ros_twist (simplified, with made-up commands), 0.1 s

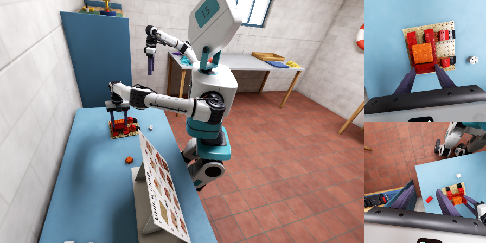R 417 -340 1076, 0 0 -100, 0 100 0, 74. L 547 1 833, 0 0 -100, -90 -44 0, 62. Base. Camera 201 873 1533, -4 -81 -58, -99 -4 12

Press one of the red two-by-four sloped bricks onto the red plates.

right_twist: {linear: {x: 0.000, y: 0.000, z: 0.000}, angular: {x: 0.00, y: 0.00, z: 0.00}}
right_gripper: {position: 0.074}
left_twist: {linear: {x: -0.003, y: -0.024, z: -0.026}, angular: {x: 0.00, y: 0.00, z: 0.00}}
left_gripper: {position: 0.052}
cmd_vel: {linear: {x: 0.000, y: 0.000}, angular: {z: 0.00}}
